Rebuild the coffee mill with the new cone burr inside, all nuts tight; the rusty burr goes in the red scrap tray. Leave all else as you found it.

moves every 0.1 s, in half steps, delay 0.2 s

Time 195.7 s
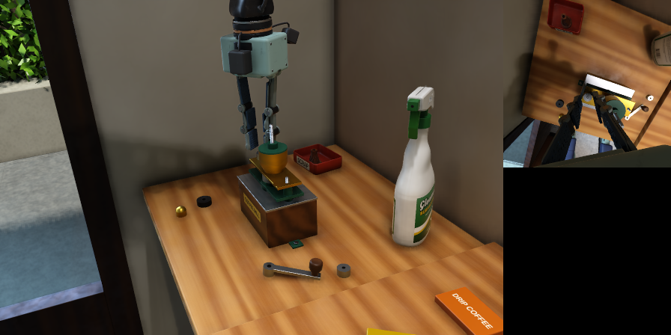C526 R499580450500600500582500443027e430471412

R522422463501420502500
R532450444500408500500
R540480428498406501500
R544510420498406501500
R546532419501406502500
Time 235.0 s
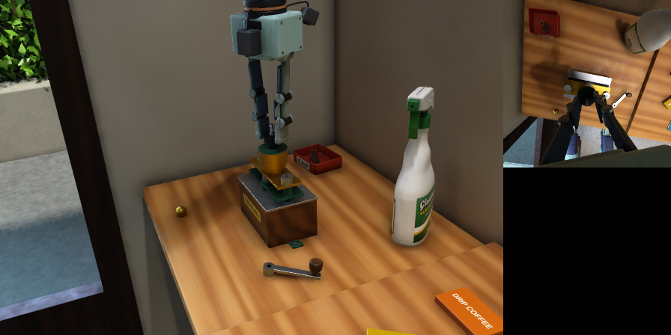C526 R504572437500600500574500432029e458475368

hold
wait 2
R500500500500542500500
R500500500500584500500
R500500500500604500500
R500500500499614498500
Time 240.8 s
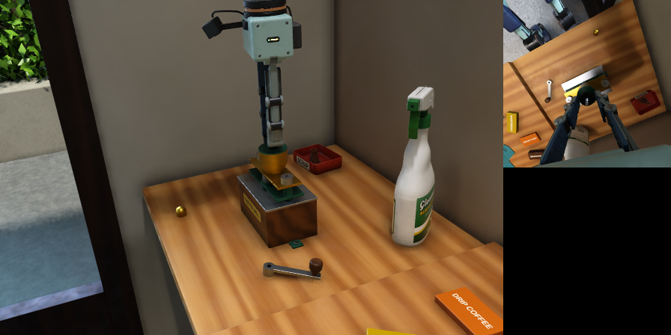C526 R504572438500600500472499596038e441466389

R502500499501382502500
R499500498501384502500
R500500500500384500500e520506474
R500502500500380500500
R500500500500382500500
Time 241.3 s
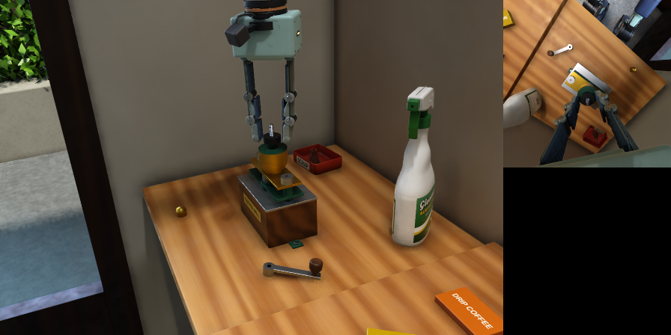C526 R504572437500600500402500518038e445467383

R500500500500384500500
R500500500501382502500
R500500500501382502500
R500500500501382502500
R500500500500382500500
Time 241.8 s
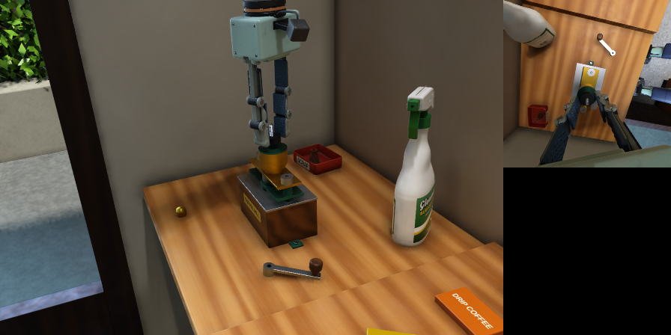C526 R504572437500600500441500419038e450469377

R500500500502384499500
R499502498501386502500
R500500500501394502500
R501500502500422500500
R498500501500464500500
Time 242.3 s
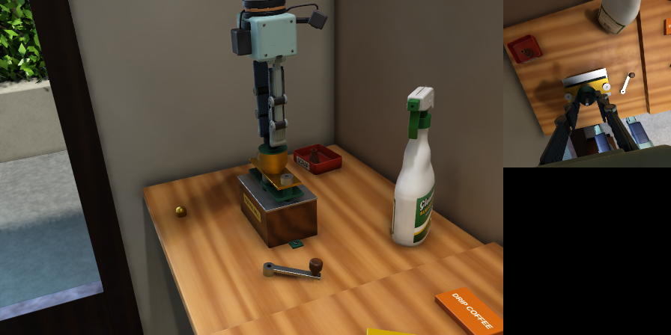C526 R504572437500600500546500411038e456473370

hold
hold
hold
R500500500500500500480
hold
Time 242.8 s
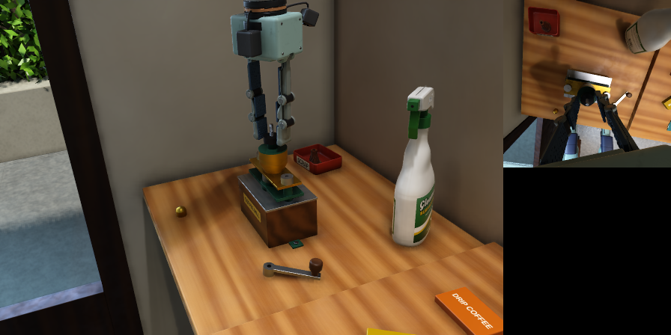C526 R504572437500600500574500433038e458475368

hold
hold
hold
hold
R500500500500524500500
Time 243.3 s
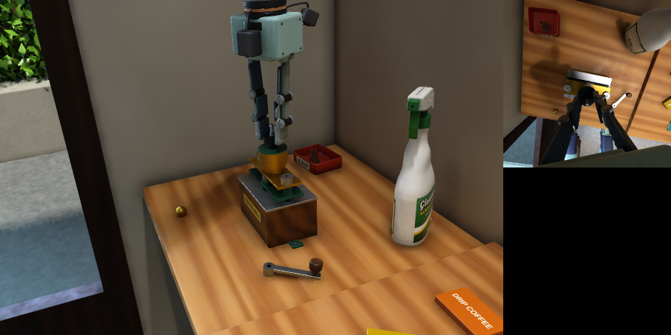C526 R504572437500600500574500433029e458475368

R500500500500562500500
R500500500500592500500
R500500500500610500500
R500500500499616498500
R500500500499618498500
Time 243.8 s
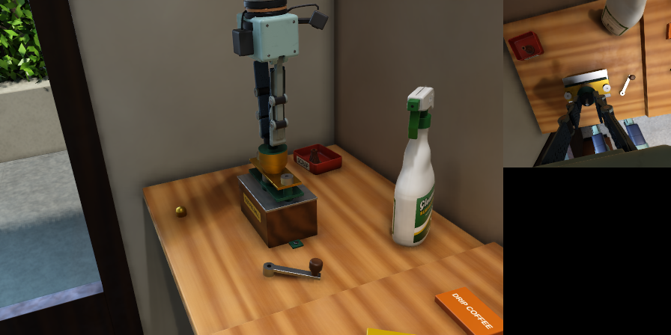C526 R504572437500600500531500405028e456472371

R500500500497616500500e483490521
R500500500498618501500
R500500500498620501500
R500500500497616500500
R500500500497618500500
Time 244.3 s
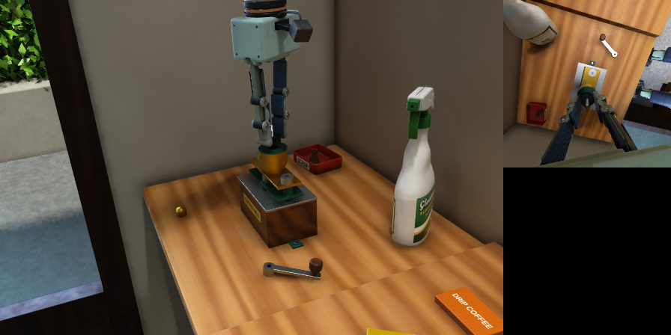C526 R504572437500600501429501430028e450469377

R501500502498618501500
R501500502498618501500
R501500502498618501500
R501500502500616500500
R501500502500618500500
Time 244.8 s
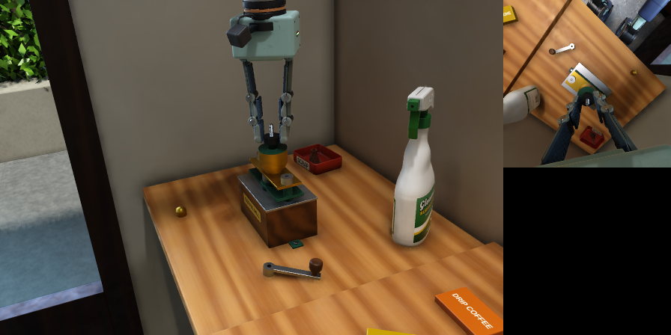C526 R504572437500600500406500533028e445466384

R501500502499618498500
R501500502499618498500
R503500500499618498500
R503500500499618498500
R503500500499618498500
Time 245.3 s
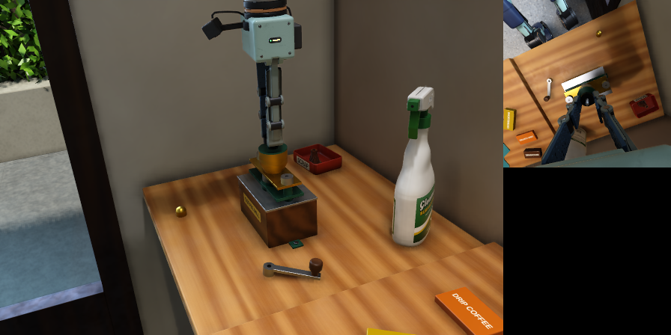C526 R504572437499600501488499599028e441466389

R503500500497618500500
R503500500497618500500e491502517
R503500500497620500500
R503500500497620500500
R502500499497618500500
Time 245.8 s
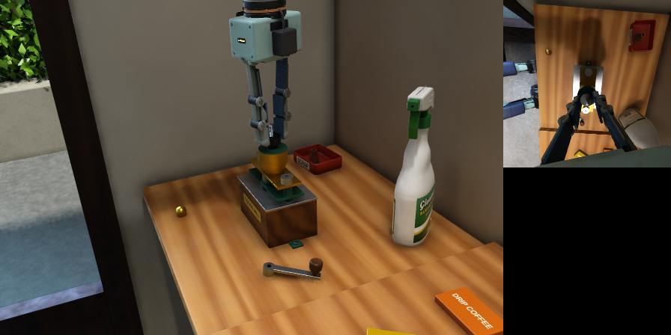C526 R504572438500600501584500555028e437465394

R502500499497618500500
R502500499499616498500
R502500499499612498500
R500500500499608498500
R500500500499580498500
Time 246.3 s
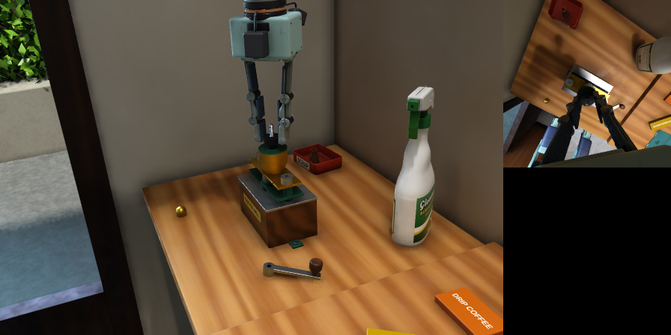C526 R504572438500600500587501450028e434466400

R500500500499538498500
hold
hold
R500500500499500498510
R500500500499500498509
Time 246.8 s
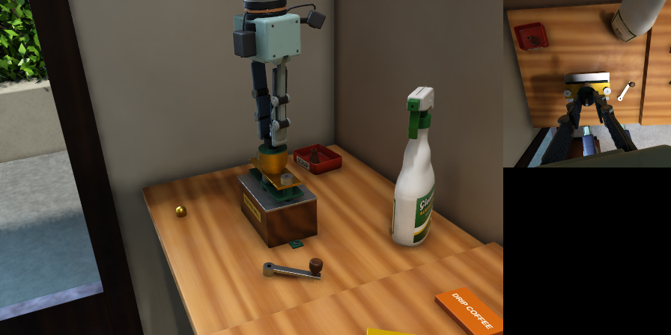C526 R504572438500600501554501416028e432467404

hold
hold
R500500500500492500500
R500500500500458500500
R500500500500420500500
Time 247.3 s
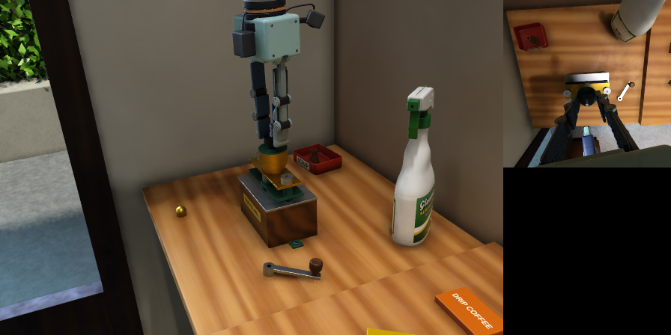C526 R504572438500600500555500416038e431467404

R502500499498396501500
R502500499500386503500
R500500500501384502500
R500500500501382502500
R500500500501382502500
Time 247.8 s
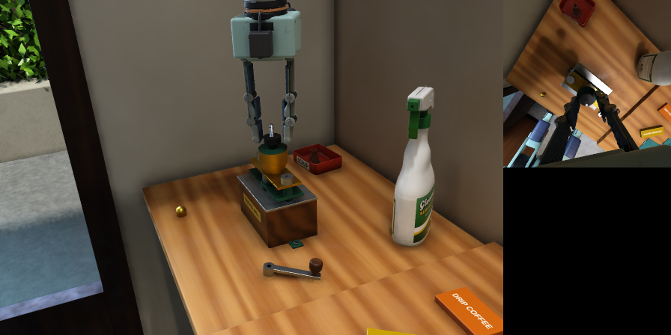C526 R504572438500600500599500485038e434466400

R500500500501384502500
R499500498500384500500
R500500500502380499500
R500500500501382502500
R500500500501382502500
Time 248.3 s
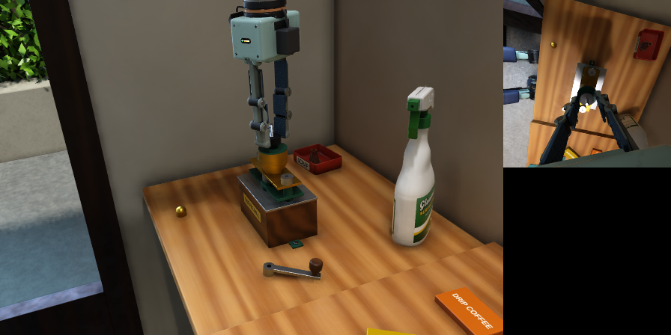C526 R504572437500600500557500582038e437466394

R500502500501382502500e519502475
R499500498500384500500
R500500500500384500500
R498500501501382502500
R500500500501382502500
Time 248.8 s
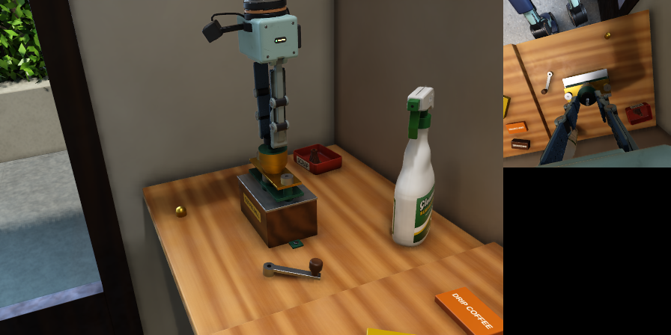C526 R504572437500600500451500587038e441466388

R500500500500384500500
R500500500500382500500
R500502500501382502500
R502500499501382502500
R500500500500382500500
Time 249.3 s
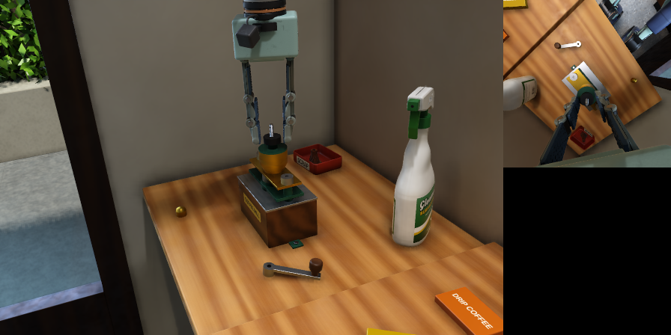C526 R504572437500600500400500495038e445467383

R500500500502382499500e521510471
R500500500501382502500
R500500500501384502500
R498500501500382500500
R499500498502382499500
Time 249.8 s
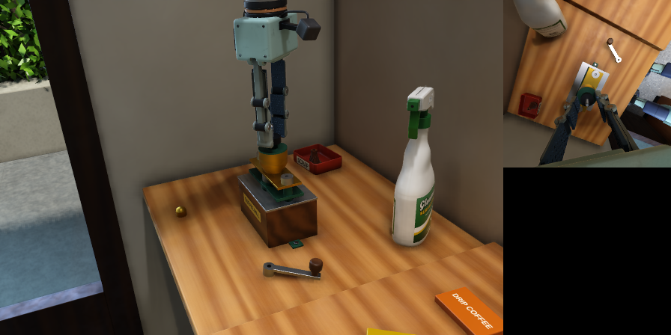C526 R504572437500600500461500408038e451469376

R500502500503384500500
R500500500501392502500
R500500500500406500500
R500500500500442500500
hold
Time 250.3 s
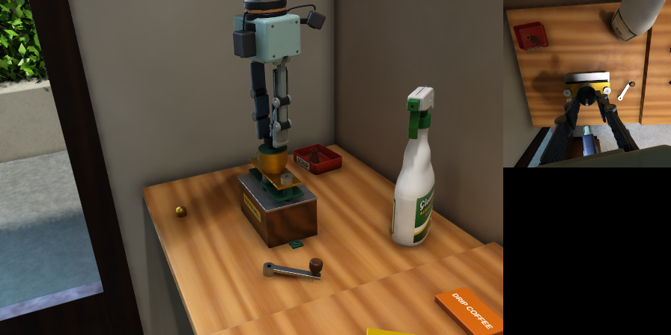C526 R504572437500600500561500421038e457473369

R501500502500498500500
hold
R500500500500500500480
hold
hold
hold
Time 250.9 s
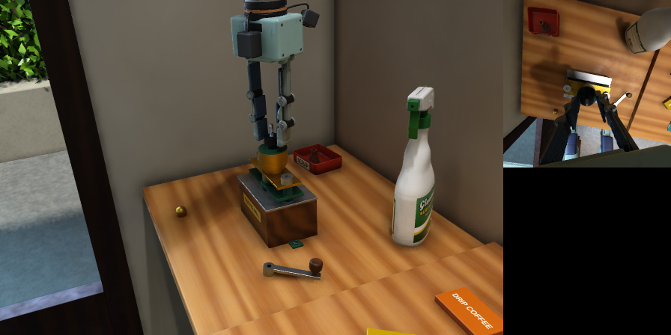C526 R504572437500600500574500433035e458475368

hold
hold
R500500500500506500500
R500500500500528500500
R500500500500556500500
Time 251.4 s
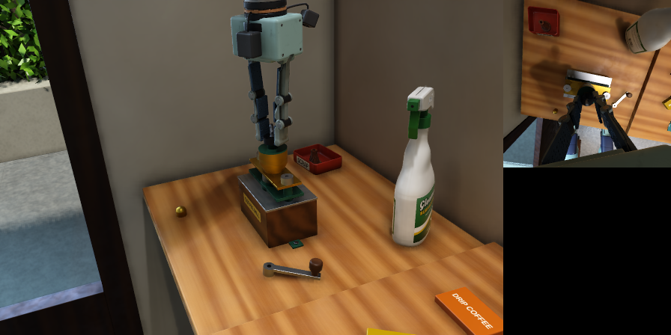C526 R504572437500600500574500433027e458475368

R500500500500586500500
R500500500500608500500
R500500500499616498500
R500500500497618500500
R500500500497618500500
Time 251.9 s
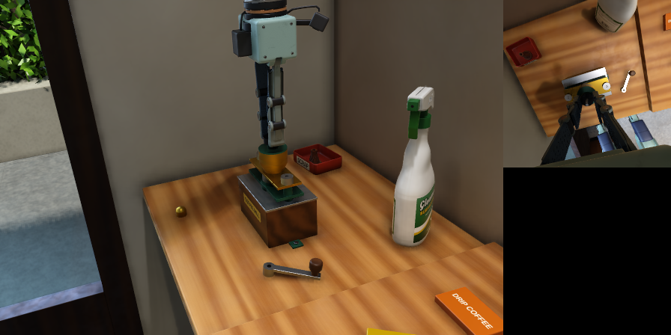C526 R504572437500600500521501402027e454472372

R500500500497616500500
R500500500497616500500
R500500500497618500500
R500500500498618501500e489496521
R500500500498618501500
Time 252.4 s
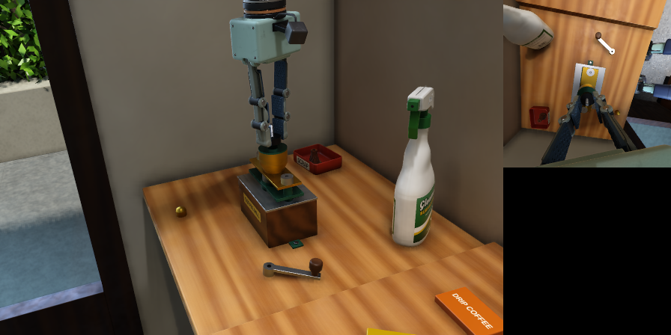C526 R504572437500600501422501437027e448468379

R500500500498616501500
R500500500498618501500
R500500500498620501500
R500500500498618501500
R500500500498616501500
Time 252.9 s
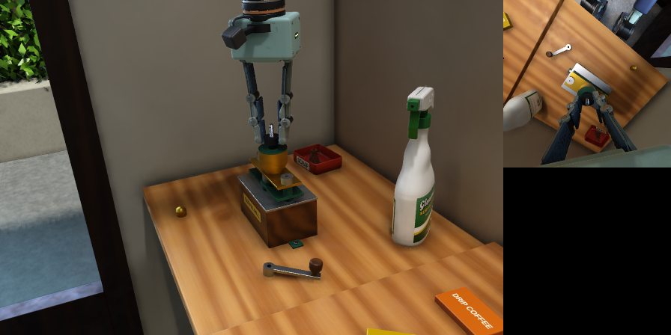C526 R504572437501600501409500542027e444466384

R500500500498616501500
R500500500498618501500
R500500500500618500500
R500500500500616500500
R500500500500620500500
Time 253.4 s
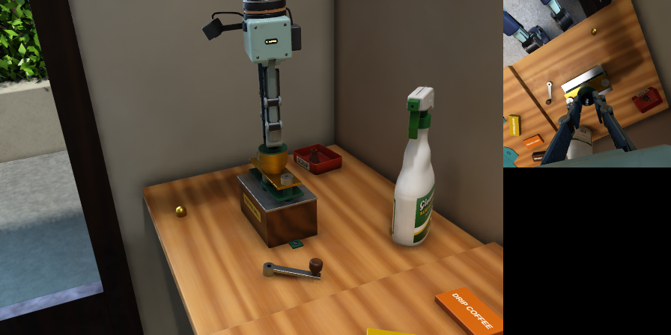C526 R504573437500600500498500600027e440466391

R500500500500618500500
R500500500499616498500
R500500500497618500500e492502516
R500500500497618500500
R500500500500618500500
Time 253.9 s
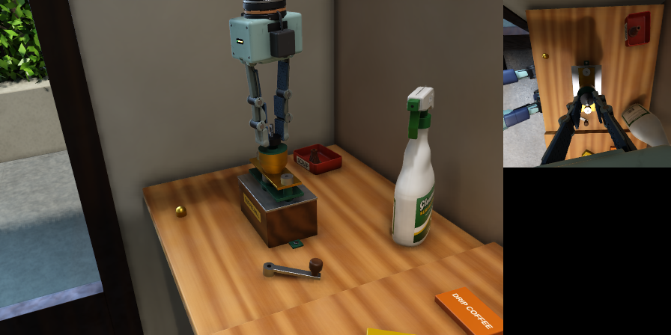C526 R504573437500600501589500546027e436466396

R501500502499618498500
R501500502499616498500
R501500502499614498500
R500500500499586498500
R500500500497562500500e474516548
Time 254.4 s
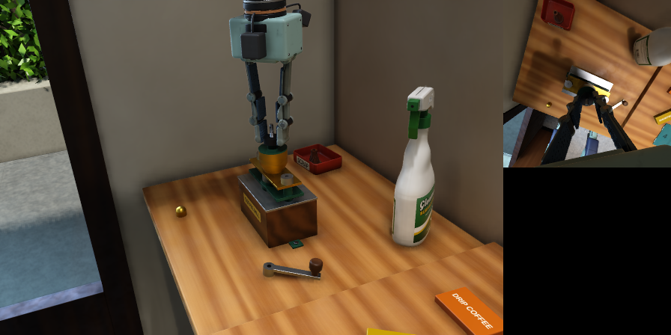C526 R504573437500600501581501441027e433466401

R500500500500488500500e502500499
hold
hold
hold
hold
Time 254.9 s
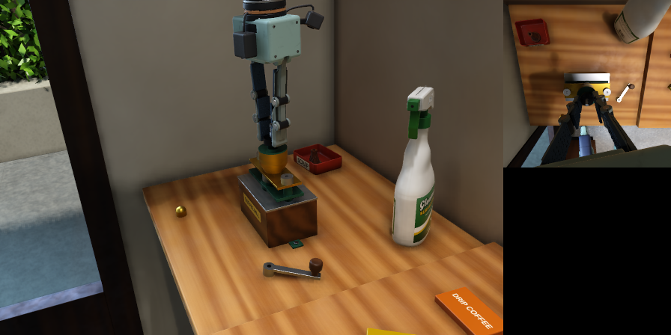C526 R504573437500600500559500419027e432467404

R500500500500514500500
R500500500500532500500e484506525
R500500500500530500500e479510534
R500500500499516498500
hold
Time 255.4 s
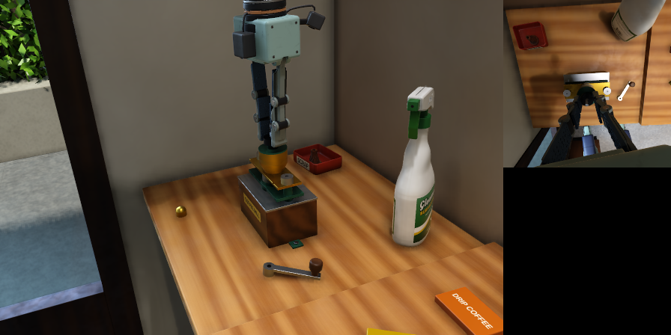C526 R504573437500600500551501414027e431467405

hold
R500500500500504500510
hold
hold
hold
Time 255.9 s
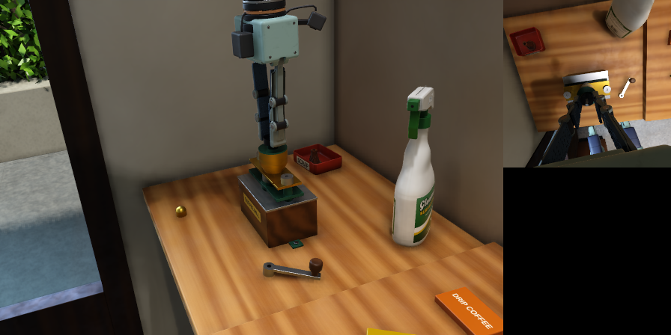C526 R504573437500600500546500411027e429468408

R500492500500500500500
R502468499500492500500e485496504
R501444494502476499500e479488493
R496434482502438499500
R498440461503406498500
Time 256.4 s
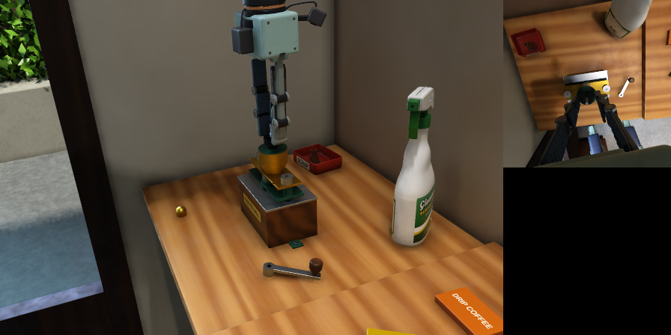C526 R504570437500600500547500412037e428468408

R499476440503392498500
R496516424504388499500
R497550418506388501500
R496568420506388501500
R495582428506388501500
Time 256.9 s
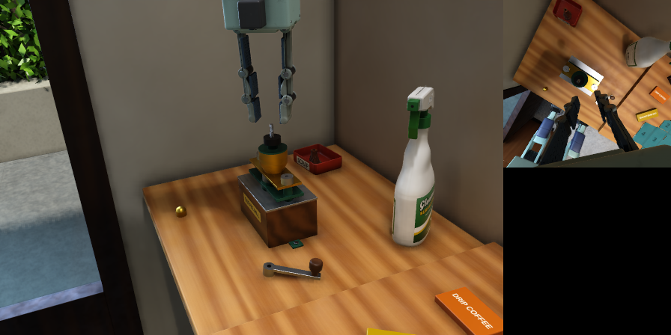C526 R503561425501600504597500475037e425460395

R495586435504390502500
R496594440504388505500
R497594451504392505500
R497588464502400503500
R498572481502420503500
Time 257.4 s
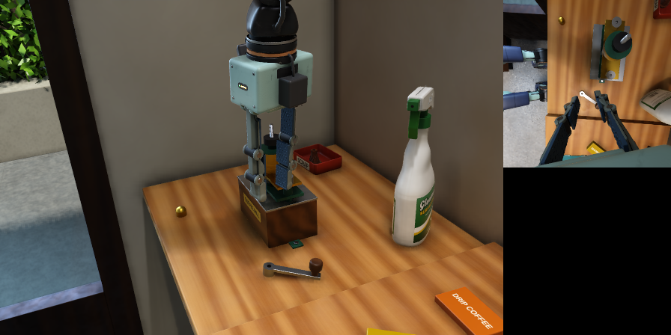C526 R502583406493600506570500572037e437463387

R498548491501456502500
R500524497500486500500
R500508500
hold
hold
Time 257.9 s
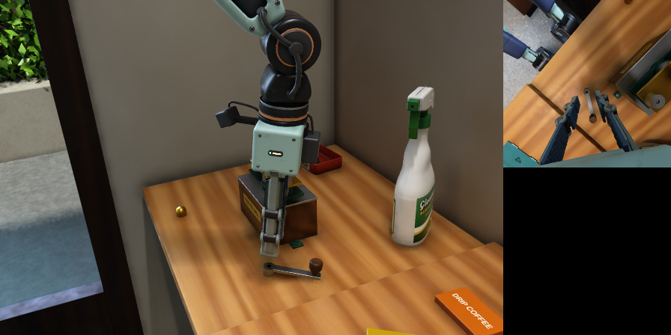C526 R502600401488599503519500598037e448470387

R496518501500500500495
R493538501
R493546501500502500500
R494542499
R496532501
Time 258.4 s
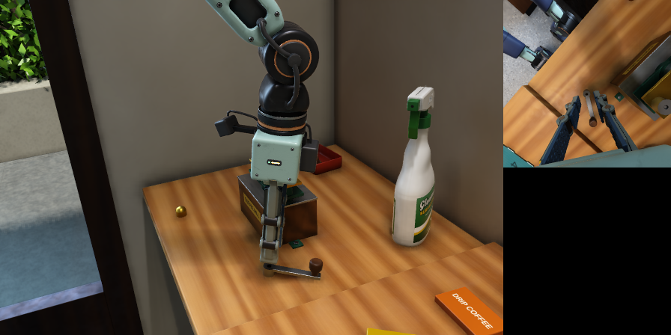C526 R501604401488599502519500598032e450471387

R498520501
hold
R500502500
R500500500
hold
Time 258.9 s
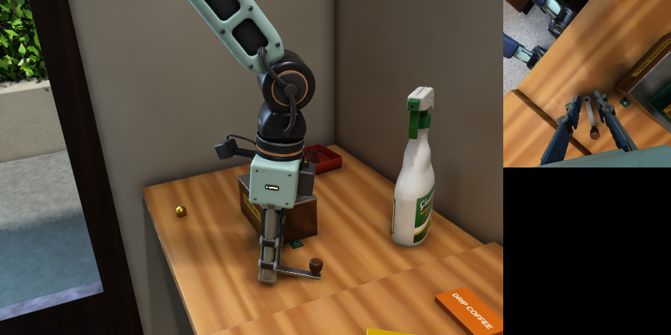C526 R500611401488599503520500598032e453475389

R500500500500500500477
hold
hold
hold
hold
hold
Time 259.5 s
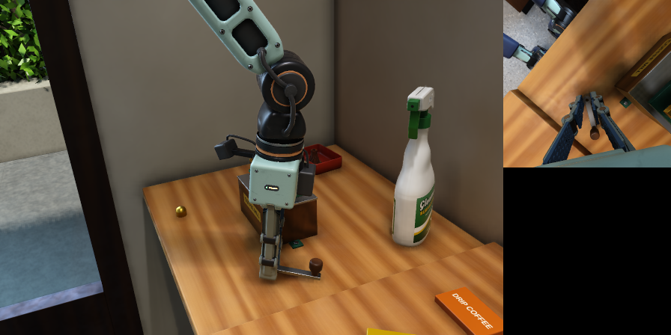C526 R500612401488599503520500598018e453475389

R500494500
R500472500499502498500
R501444502499506498500
R501416507499518498500
R501400514499528498500
